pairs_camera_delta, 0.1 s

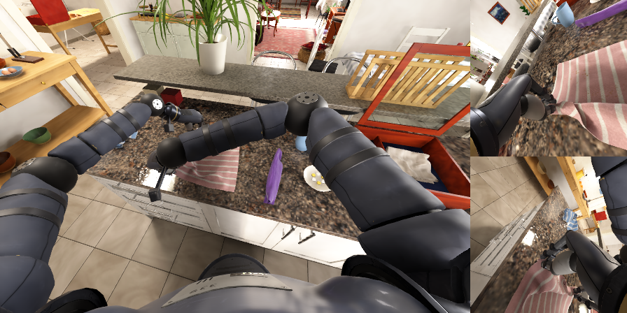R -232 51 561, 8 35 93, -96 -21 16, 0, tips 15 37 125, 25 49 125, 7 50 127, -10 43 56, -22 42 51. L -158 -104 695, 7 51 86, -89 42 -17, 0, tips 14 -35 125, 23 -47 125, 7 -49 126, -10 -43 56, -22 -42 51. Base. Head -6 52. Camera 549, 0 -62 -78

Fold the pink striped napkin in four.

R: position x=-15 y=+2 z=+10 rotation rx=+0.1 ry=-0.1 rz=+0.1 thumb thumb_x=+1 thumb_y=+15 thumb_z=-5 index index_x=-3 index_y=-7 index_z=-3 middle middle_x=-1 middle_y=-8 middle_z=-4 ring ring_x=+0 ring_y=+0 ring_z=+0 little little_x=+1 little_y=-1 little_z=+1 | L: position x=-14 y=+2 z=+8 rotation rx=+0.0 ry=-0.5 rz=-0.6 grip=+1 thumb thumb_x=+2 thumb_y=-17 thumb_z=-6 index index_x=-1 index_y=+5 index_z=-2 middle middle_x=-1 middle_y=+8 middle_z=-4 ring ring_x=+0 ring_y=+0 ring_z=+0 little little_x=+1 little_y=+1 little_z=+1 | base forward=+0 left=+0 turn_left=+0.0
